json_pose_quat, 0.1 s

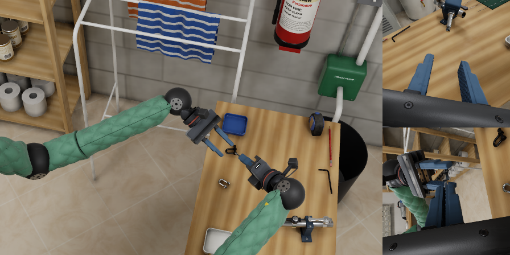R 919 -132 198, 2 93 -38, 42 -35 -84, 2. L 913 -49 159, 33 -82 -46, -91 -15 -38, 36. Camera 183 -776 1619, 38 47 -80, 83 -56 6
{"right": {"position": [0.919, -0.132, 0.198], "rotation": [0.543, -0.812, -0.174, -0.127], "gripper": 0.002}, "left": {"position": [0.913, -0.049, 0.159], "rotation": [0.188, 0.584, -0.623, 0.485], "gripper": 0.036}}

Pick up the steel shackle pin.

{"right": {"position": [0.918, -0.138, 0.202], "rotation": [0.515, -0.812, -0.232, -0.151], "gripper": 0.000}, "left": {"position": [0.910, -0.050, 0.144], "rotation": [0.199, 0.613, -0.614, 0.456]}}
